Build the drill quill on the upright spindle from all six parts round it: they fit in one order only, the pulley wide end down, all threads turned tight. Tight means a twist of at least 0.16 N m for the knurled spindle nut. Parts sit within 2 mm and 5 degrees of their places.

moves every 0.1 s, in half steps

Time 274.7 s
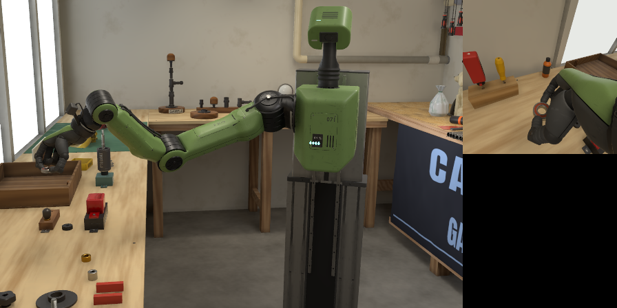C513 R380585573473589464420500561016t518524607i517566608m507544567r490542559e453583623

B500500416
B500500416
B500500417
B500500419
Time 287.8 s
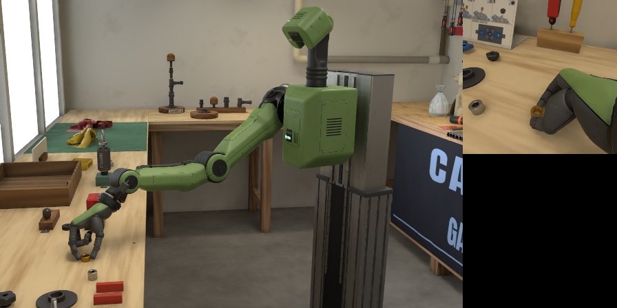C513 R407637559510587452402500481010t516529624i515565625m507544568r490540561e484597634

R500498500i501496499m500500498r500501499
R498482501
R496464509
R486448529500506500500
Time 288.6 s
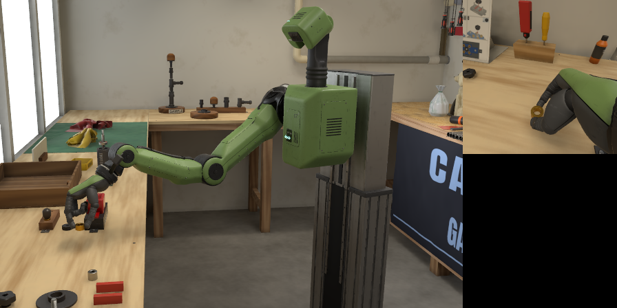C513 R399621578503587451400500494010t515529624i516565625m507544567r490541560e482601640

R468458593500522500500t502506499i501494499r500500499
R472458594500522500500t502505499i500496499m499500499r500501498
R474458594500522500500t501504499
R477458597500522498500t500505499i500495499
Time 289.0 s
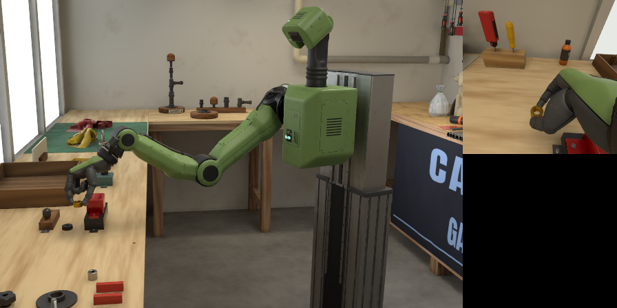C513 R392612598495587451401500511010t516529624i515565625m506544566r490542558e478604650

R481456598500524498500t500504499i500496499
R485456597500524500500t500505499i501495499
R487458598500524500500t501504499i501496499
R489456598500526500500t501505499i501495499
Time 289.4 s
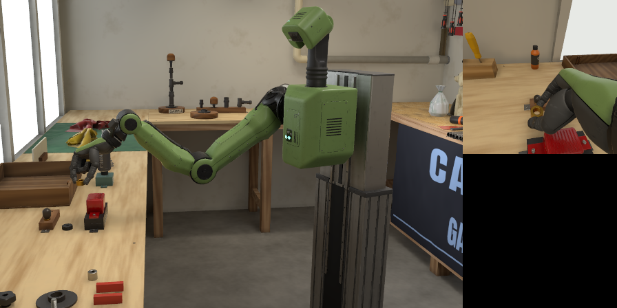C513 R389602620486587453405500530010t516529624i515565625m506544566r490542558e474604660

R493456599500526500500t500504499i500496499r500500501
R497456598502526499500i500495499
R502456598502526499500t500505499i500494499
R504454598500528500500t500504499i500495499
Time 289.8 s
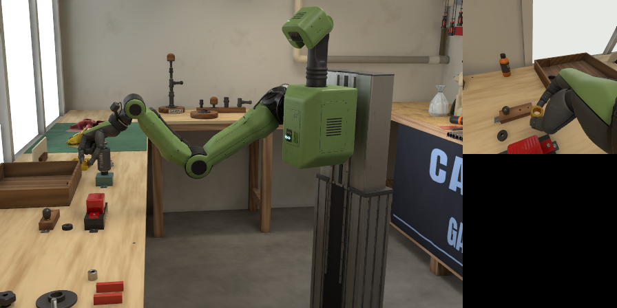C513 R388593641477587457412500548010t516529624i515565625m506544566r490542559e470603672

R506456599500530500500i501496499
R505458600500530500500t501505499i501495499
R503464602500530500500t501506498i501494498r500500499
R498470603500532498500t500504499i500496499
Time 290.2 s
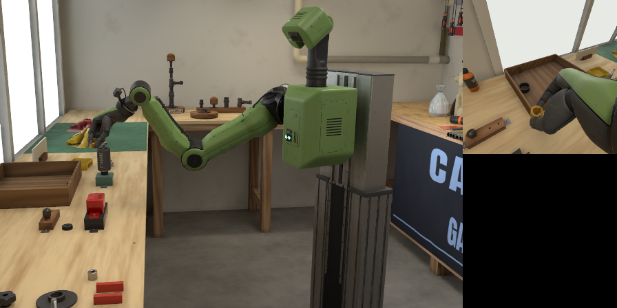C513 R389584663467587463426500567010t516529624i515564625m506544566r490542558e467599684

R494476604500532498500
R492482605502532500500r500499501
R489486607502532500500m500500501
R485492608500532500500
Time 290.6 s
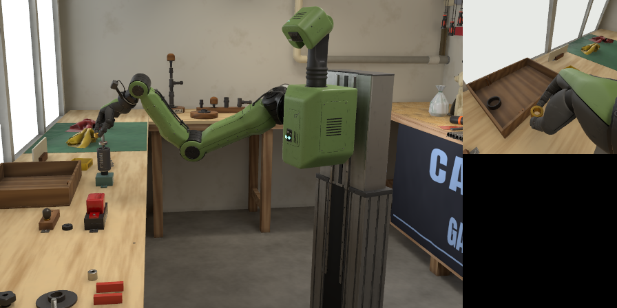C513 R386580686460587472444501583010t516529624i515565625m506544566r490541559e466594697

R485496606500532500500
R487500606500530500500
R491500607502530500500
R495500608502530500500
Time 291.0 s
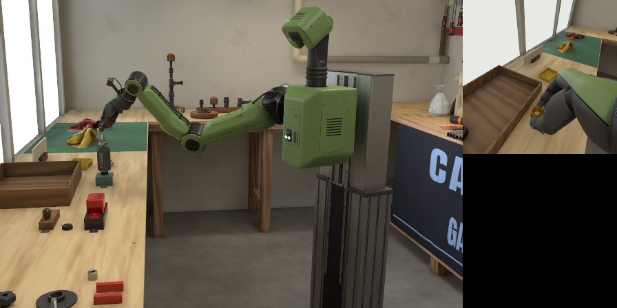C513 R383580710454587482465501594010t516529624i515565625m506544566r490541559e467589709

R500500605500530500500
R503500600500528500500
R505500592502524500500
R507500570502518500500
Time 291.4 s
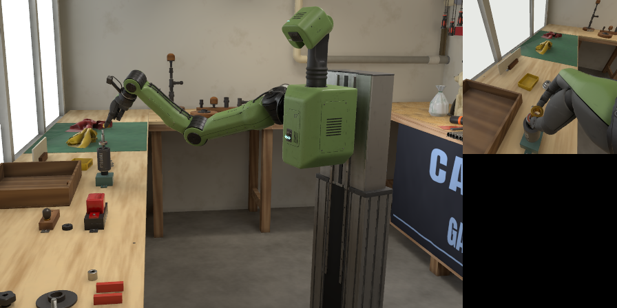C513 R383580729452587491482501598010t516529624i515565625m506544566r490541559e469584718

R507500545500514500500
R505500522i501495499
hold
hold
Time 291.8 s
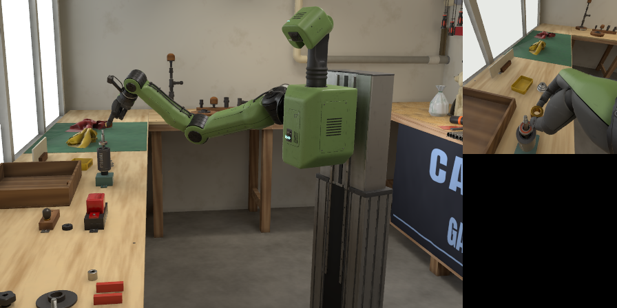C513 R384580736452587494488501599010t516529624i515565625m506544567r490541559e469583721

hold
R490500498501496502500
R481502493503490503500
R475508492505488503500
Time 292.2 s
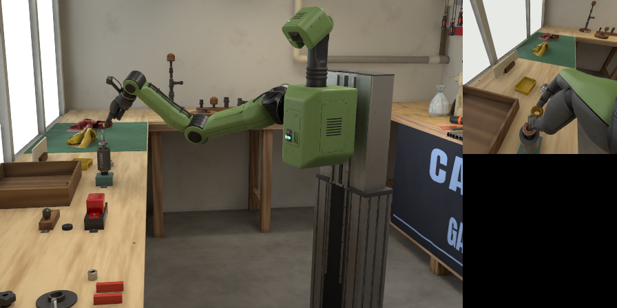C513 R381581735451587493484499599010t516529624i515565625m506544567r490541559e469583720

R475514492505490503500
R483522494
R495530497501500502500
R500540498500504502500
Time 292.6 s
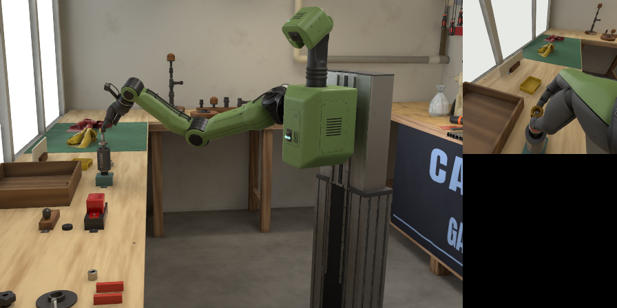C513 R378587734450586493481497598010t516529624i515565625m506544567r490541559e470586719

R500544500500504500500
R500540500500504500500
R500532498
R500522498
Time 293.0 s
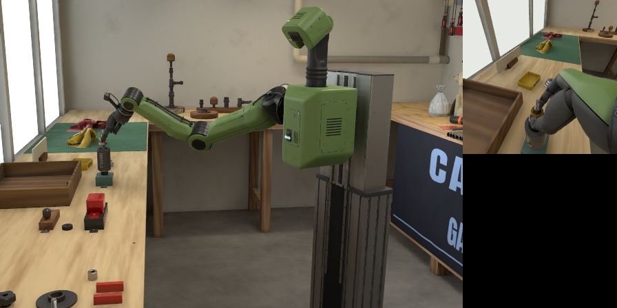C513 R378595734449586494483497599010t516529624i515565625m506544567r490541559e472590720

R500516498
R500508500
hold
hold
R500502500t501506499i500494498m500501500
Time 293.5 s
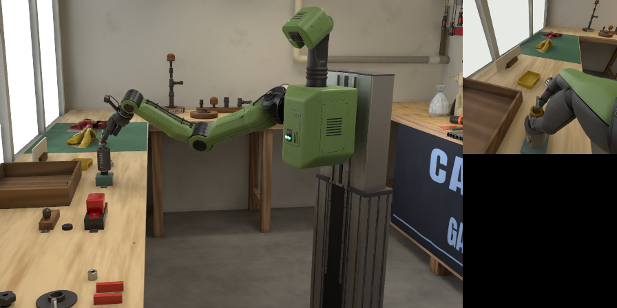C513 R378596734449586494483497599010t516529624i516564625m506544567r490541559e473590720

Rt501505499i501495499m500501499r500500499
R502502500t500502500i500498500m500500499r500500499
R502502500500502500500t499499500i500501500m500499500r500500501
Rt499497500i500502500r500500501
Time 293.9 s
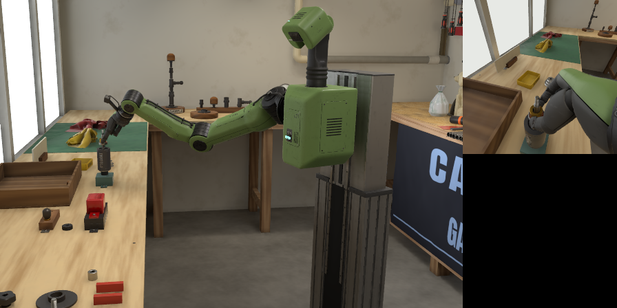C513 R378596734449586495484497599010t516529624i515565625m506544566r490541559e473591720

Rt499496500i500504500m500500501
Rt500495500i500505500
Rt500487500i500512500m500500502r500499503
R500502498t500484500i500516500m500500506r500499504
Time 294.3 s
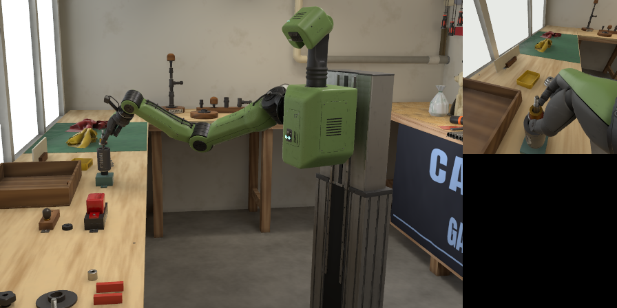C513 R378597734449586495484497599020t516523624i515571625m506544567r490541560e473591720

R499504498t499487500m500500506r500499505
R499508498m500500505r500500504
R498512500m500500503
R500514500
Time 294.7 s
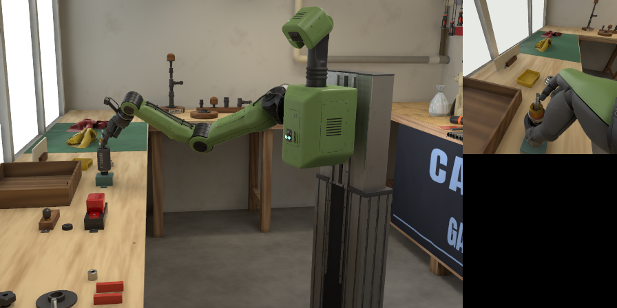C513 R378598734449586495484497599039t515510624i515584625m506543573r490540565e473591720

R500514498
R500512498
R500514500
R500518500
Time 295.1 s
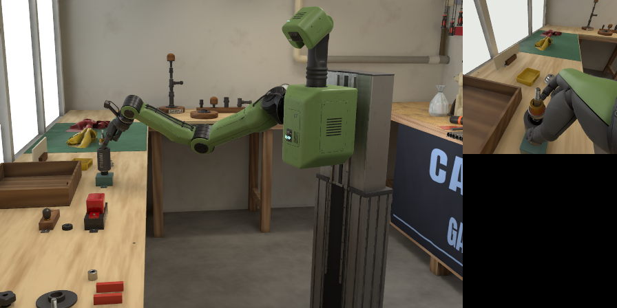C513 R378601734449586495484497599039t515509624i515584625m506543574r490540566e474593720

R500522500
R500520500
R500518498
R500512498
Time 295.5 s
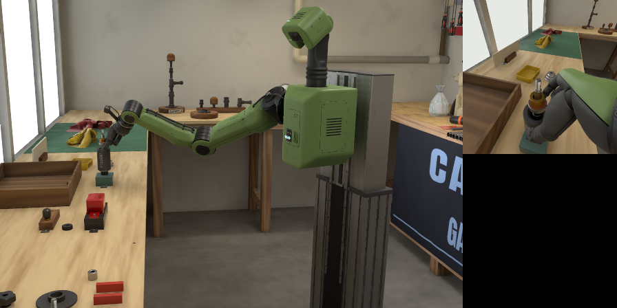C513 R378606734449586495484497599039t515509624i515584625m506543574r490540566e475595721

hold
R500500500
Rt500505500i499496500
Rt500513500i499488500
Ri500488500
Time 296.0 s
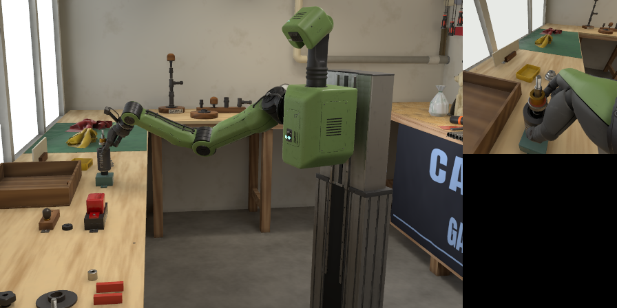C513 R378607734449586495484497599033t515514624i515580625m506543574r490540566e475595721

Rt500506500i500488500
Ri501495499
Rt501514497i502485497m500500497r500500497
Rt502525494i503477494
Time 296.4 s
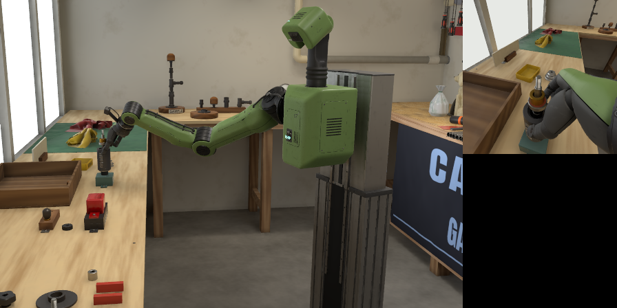C513 R378607734449586495484497599029t515515625i515575625m506543574r490541565e475595721

Rt502526494i503477494m500500497r500500497
Rt502528493i503474493m500500497r500500497
Rm500500497
Rm500500497r500500497
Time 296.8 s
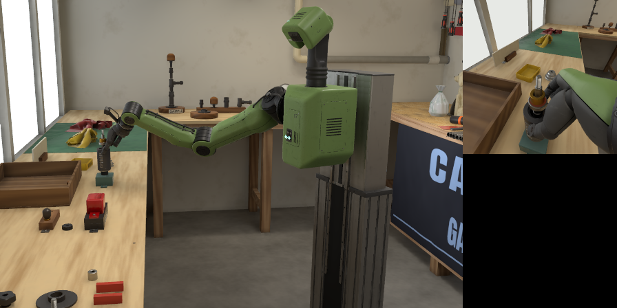C513 R378607734449586495484497599027t515517624i515575625m506543569r490541561e475595720

R501500502t503527494m500500497r500501497
R501502504500502500500
Rm500500497r500501497
hold
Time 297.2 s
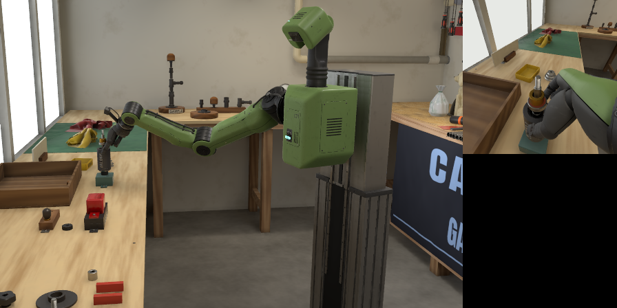C513 R378607734449586495485497599028t516517624i514575625m506543566r490542557e475595721

Rt501528493m500500497r500501498
hold
Rt501521496i503480496m500501499
Rt500507499i501493499m500500501
R502500500t500499500i500501500r500499501
Rt500498500i500502500
Rt500497500i500503500
Rt500496500i500504500
R502498500t499493500i500507500m500500504r500499504
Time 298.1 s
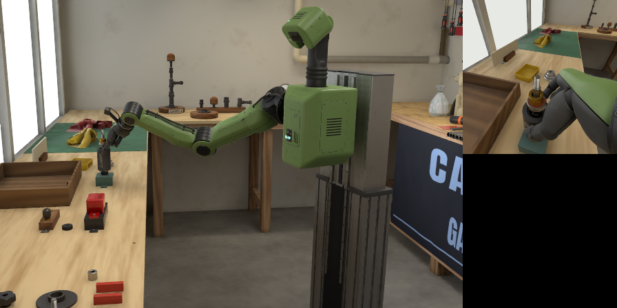C513 R378607734449586495485497599033t516513624i515579625m506543565r490542557e475595721

R508494502500504500500t499496500m500500506r500499505
R518488503500508500500m500500506r500499506
R532482502500512500500m500500506r500500505
R540478504500516500500t499505500i500496500r500500504
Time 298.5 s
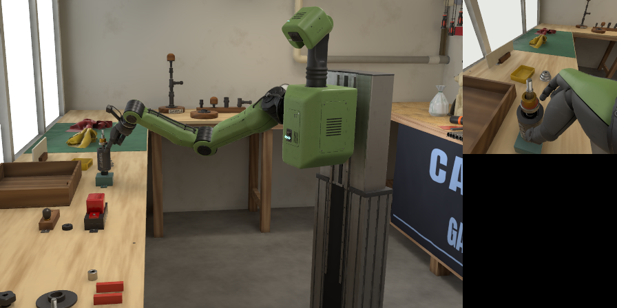C513 R382605735449586498491497599040t515509624i515584625m506543571r490540563e477595723

R534480503500514500500i500495500r500500503
R524486502500510500500t500505500i500495500
R512494501t500504500i500496500
hold
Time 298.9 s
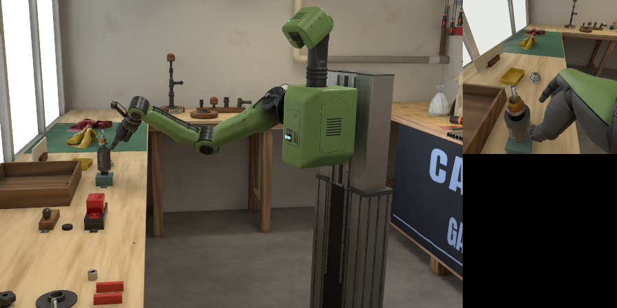C513 R388602736449586502498497600032t515514624i515579625m506543574r490540566e478595725

Rt501504500i501494500r500500499
Rt500501500i500499500r500499500
Rt501507499i501492499r500500499 B500500499
Rt500499500i500502500r500500501 B500500489
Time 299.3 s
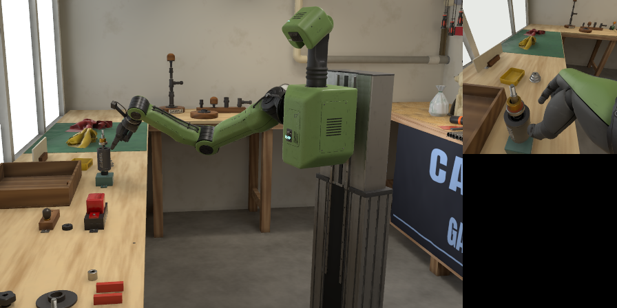C513 R388601736449586502498497600027t515517624i515575625m506543574r490540566e478594725

Rt500499500 B500500473
R501500502 B500500455
R503500505 B500500443
B500500439
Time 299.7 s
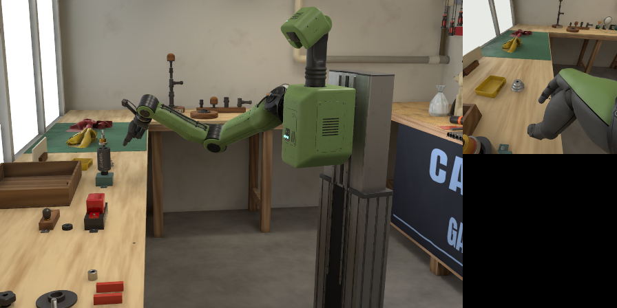C513 R399602758450586508510496599028t515517624i515577625m506543574r490540567e487594736

R500498500 B500500444
R499498498500500500500 B500500455
B500500472
B502500490
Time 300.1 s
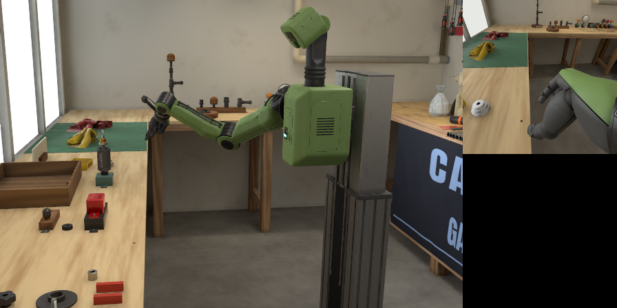C513 R416601781451586515524497597028t515517624i515577625m506543574r490540567e500594747

R499500496 B510500499
B524500498
B538500495
B549500493
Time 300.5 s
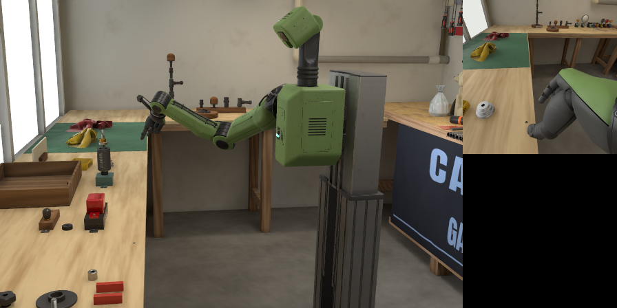C513 R408601780451586515525497597029t515517624i515577625m506543574r490540567e491594746

B556500492
B559499490
B557499490
B550500493
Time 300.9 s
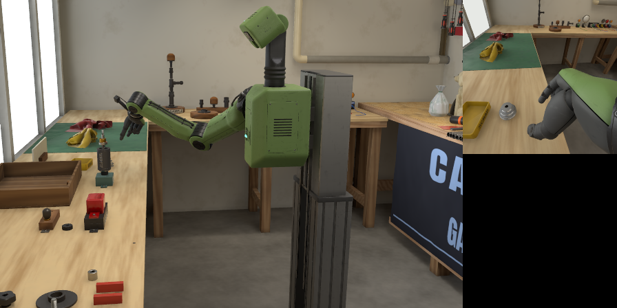C513 R389601780452586517527497596029t515517624i515577625m506543574r490540567e470594744

B540500496
R502496499500500500500 B527500496
B513500498
hold
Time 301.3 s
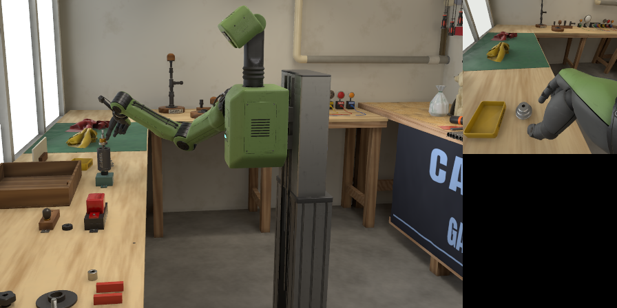C513 R374602780452586517528497596029t515517624i515577625m506543574r490540567e458594742

hold
hold
R498502500
hold
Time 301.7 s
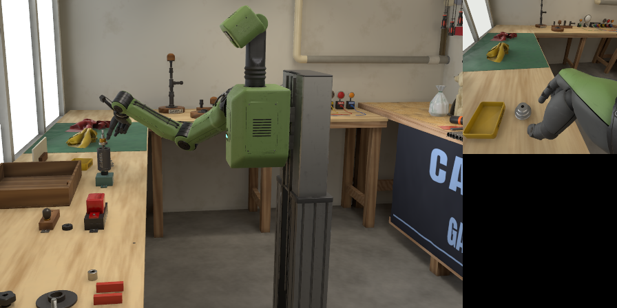C513 R375601780452586517528497596029t515517624i515577625m506543574r490540567e458594742

hold
hold
R497510514
R488524530498502500500
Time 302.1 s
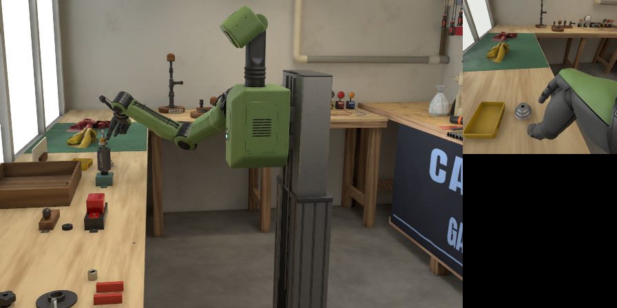C513 R375602781452586517528497596029t515517624i515577625m506543574r490540567e458594742

R482542553
R480554569498500500500
R480558577498498500500
R483554576498494500500
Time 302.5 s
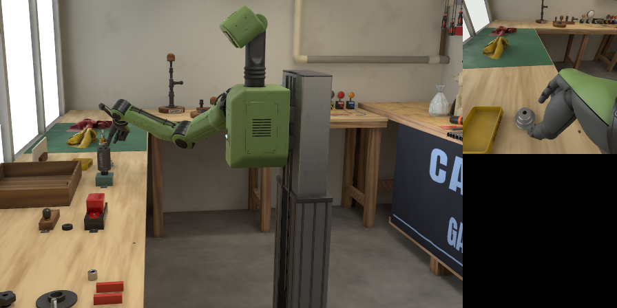C513 R371613795453587515528499596029t515517624i515577625m506543574r490540567e455592742

R487542557498494500500
R492526537498496500500
R497512518
hold
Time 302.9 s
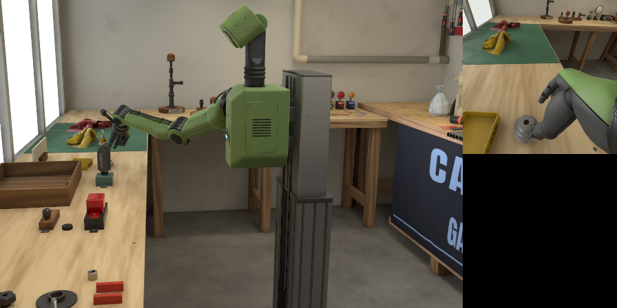C513 R369620804453587512525500597029t515517624i515577625m506543574r490540567e452589741

R500500500502500500500
hold
hold
R494512500500496500500
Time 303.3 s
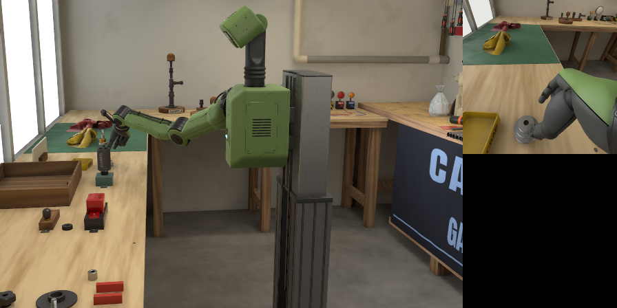C513 R369620804452587512525500597029t515517624i515577625m506543574r490540567e452589741

R485528500500490500500
R479542501500486500500
R477548502500484500500
R483540502500486500500
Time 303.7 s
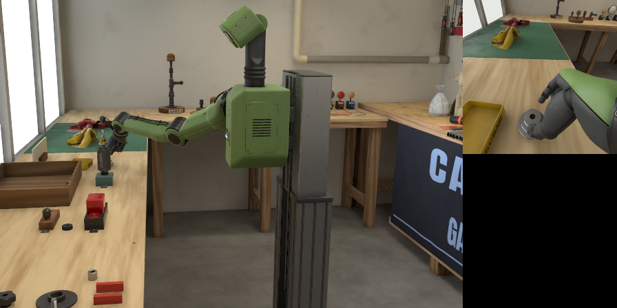C513 R365628804452587507515500599029t515517624i515577625m506543574r490540567e449589739

R487526501500490500500
R494512500
hold
hold
Rt500505500i500496500
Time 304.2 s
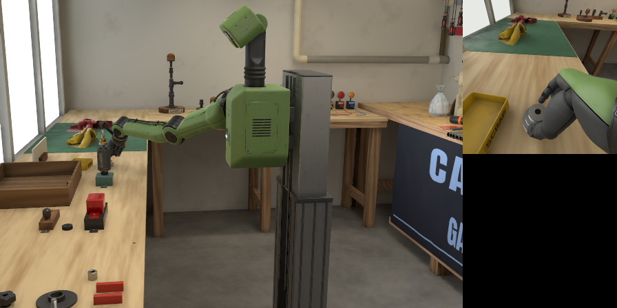C513 R363632804451587505511500599029t515517624i515577625m506543574r490540567e448587737

Rt500512500i500488500
Rt500512500
Rt500501500i500498500r500500499
Rt501505498i501495498m500500499r500500498
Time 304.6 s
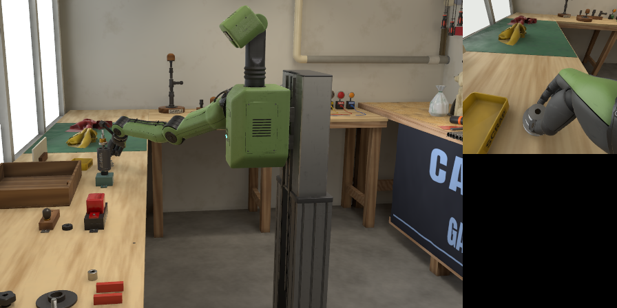C513 R363632804451587505511500599018t515523625i515570626m506543574r490540566e448587737

Rt501511497i502489497m500500497r500500497
Rt501515496i501486496r500500497
Rt501512497i501489497m500500497r500500497
Rt500508499i500493499m500500497r500500497
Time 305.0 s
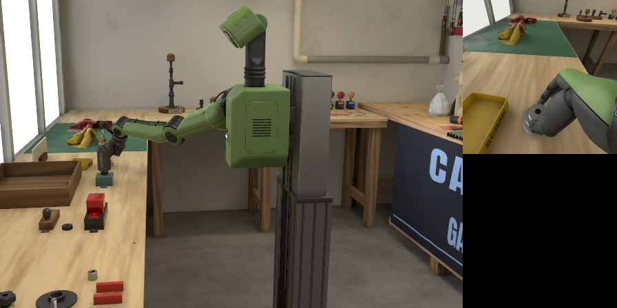C513 R363632804451587505511500599017t515524624i515569625m506543570r490540562e448587737

Rt500506499i501494499m500500497r500500497
R500500500m500500497r500500497
Rm500500497r500501497
Rm500500497
hold
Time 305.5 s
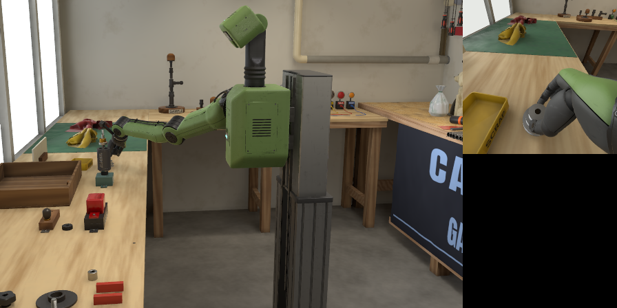C513 R363632804451587505511500599017t515524624i516569625m506543566r490541558e448587737

Rm500501498r500501499
hold
R501502502
hold
R500500500
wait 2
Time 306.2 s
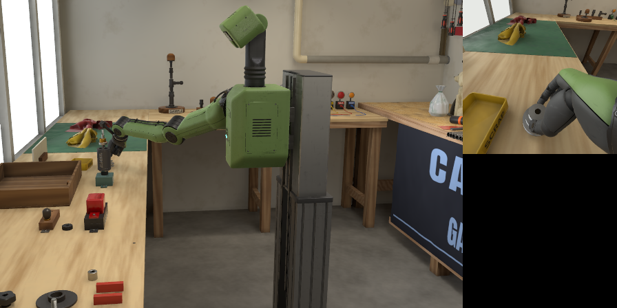C513 R363632804451587505511500599018t515524624i516569625m506544564r490542557e448587737

R499482496500502500500
R497464489
R490446468502502500500t501507499
R484438442t501506499
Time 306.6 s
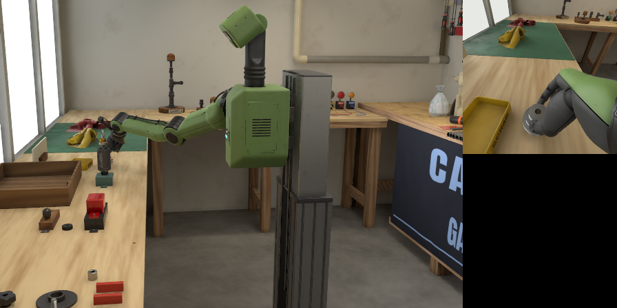C513 R362625801451587506512500599018t515524624i516569625m506544564r490542557e449588738

R477442420500496500500t501508498i500492498r500501499
R476450407500490500500t501510498i501491498m500501499
R478454401500486500500t501511498i501489498
R482454402500486500500t501512497i502488497r500500499
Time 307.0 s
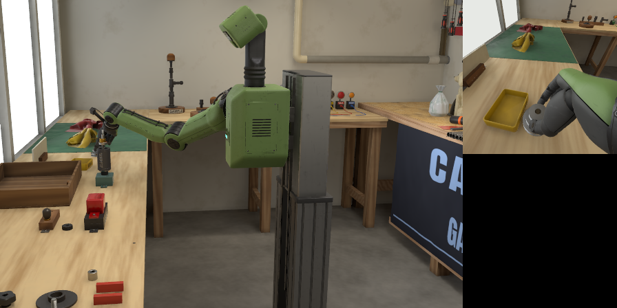C513 R358614782451587504506499600018t515525624i515569625m506545563r490543557e449593735

R484452403498484500500t501514497i502486496
R486454401498482500500i502485496
R489454400500480500500
R493452399500478500500
